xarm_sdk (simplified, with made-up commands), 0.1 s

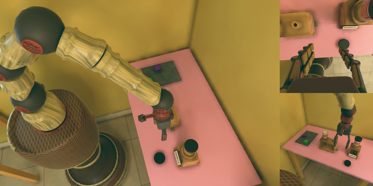R 506 -249 161, -1 1 -100, -14 -99 -1, 74. Base. Camera 369 -556 1035, 11 52 -85, 93 -35 -9
arm.set_servo_cartesian([506.0, -248.5, 161.0, -179.6, 0.4, -8.3])
arm.set_gripper_position(479)
base.move(0.0, 0.0, 0.0)

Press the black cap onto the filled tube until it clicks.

arm.set_servo_cartesian([498.9, -262.5, 147.7, -180.1, 0.3, -8.2])
